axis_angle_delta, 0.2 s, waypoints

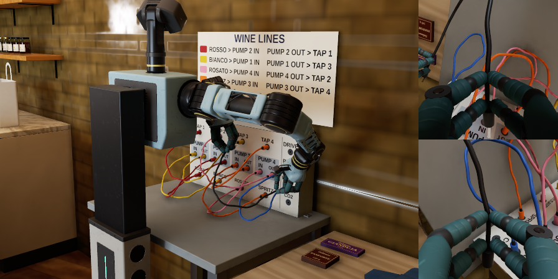R 364 -300 150, 14 59 -80, 22 77 60, 0, tips 19 -8 132, 19 9 132, -19 9 131, -19 -9 131. L 274 -115 275, 13 -21 -97, -32 92 -24, 0, tips 19 6 132, 19 -8 132, -19 -8 131, -19 10 131. Base. Camera -906 -1302 663, 66 72 -21, 74 -68 1

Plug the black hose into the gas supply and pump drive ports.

right position: 0.5 -1.6 -1.8; rotation: 0.83 -0.33 0.44 11.9; gripper: 0.0; thumb: 0.0 0.8 -0.3; index: 0.0 -1.0 -0.4; middle: 0.0 -0.8 -0.3; ring: 0.0 0.7 -0.3
left position: 1.6 -3.3 0.8; rotation: -0.34 -0.07 -0.94 7.5; thumb: 0.0 -1.1 -0.5; index: 0.0 1.9 -1.0; middle: 0.0 1.7 -0.8; ring: 0.0 -1.7 -0.8
base: 0.0 0.0 0.0
